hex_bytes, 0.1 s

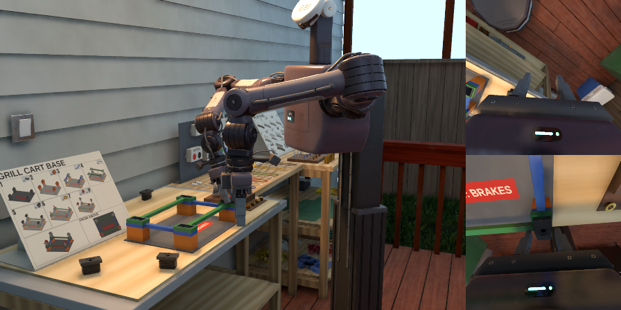R -11 466 1711, 31 94 -15, 43 0 90, 46. L 16 368 1168, 0 100 0, 8 0 -100, 52. Base. Camera 564, 0 18 98, 100 0 0

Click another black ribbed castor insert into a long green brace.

7D880276480080080094D800800800800800800860800800800
